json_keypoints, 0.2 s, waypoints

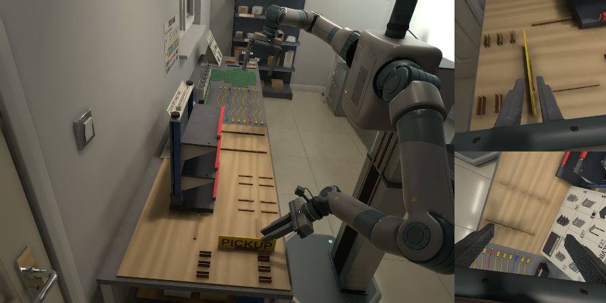R 458 -396 433, 20 5 -98, 95 25 21, 128. L 406 333 86, 71 0 -70, 1 -100 0, 24. Base. Camera 550 1064 861, 1 -85 -53, -100 -6 7
{"right": {"points": [434.0, -402.7, 550.2, 388.1, -415.1, 417.5, 527.9, -377.7, 448.1]}, "left": {"points": [320.5, 332.2, 170.5, 406.1, 310.6, 86.4, 405.7, 354.7, 86.2]}, "base": [0.0, 0.0, 0.000]}

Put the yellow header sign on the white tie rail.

{"right": {"points": [434.7, -402.5, 550.3, 387.7, -414.3, 417.9, 528.1, -378.4, 447.6]}, "left": {"points": [331.4, 332.9, 142.8, 416.3, 311.4, 57.9, 416.1, 355.5, 57.9]}, "base": [0.4, 0.0, 0.000]}
